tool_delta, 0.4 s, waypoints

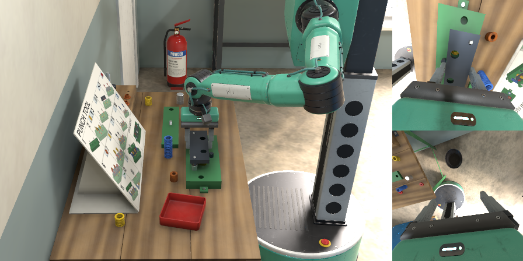R 30 626 2037, 0 100 0, 8 0 100, 110. L 25 887 1328, 0 100 0, -100 0 -3, 58. Base. Camera 962, 1 53 85, 100 -2 0

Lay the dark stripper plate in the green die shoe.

R500500500 L500500513500500500490 B500500500
